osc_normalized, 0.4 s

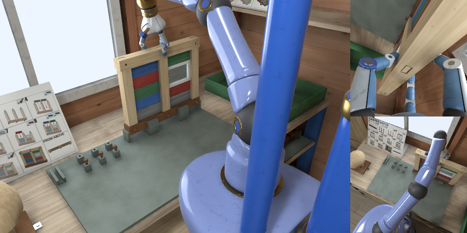R 652 -146 1134, 6 -23 -97, 100 2 5, 55, tips 0 -29 147, 30 24 147, -30 24 147. Base. Camera -272 500 1519, 67 -52 -53, -63 -78 -3

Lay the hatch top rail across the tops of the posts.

[-0.001, 0.000, 0.015, 0.000, 0.000, 0.000, 0.10, 0.000, -0.052, -0.004, 0.037, 0.018, 0.001, -0.037, 0.012, 0.000, 0.000, 0.000, 0.000]
